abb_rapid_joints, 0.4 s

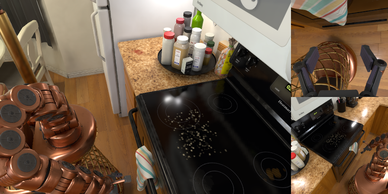R joints 76 12 23 36 -47 6 -48, 267 -272 777, 46 22 -86, -1 -97 -25, 84. Torso joints 557. Camera 259 -674 1692, 20 70 -69, 96 -27 0
MoveAbsJ [75.7,11.7,23.4,35.8,-47.1,5.7,-48.5], vmax, fine, tool0;
g_MoveTo 83.9;
Set_torso [557.4];

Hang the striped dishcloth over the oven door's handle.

MoveAbsJ [77.4,9.8,25.5,35.5,-46.9,8.7,-49.4], vmax, fine, tool0;
g_MoveTo 96.0;
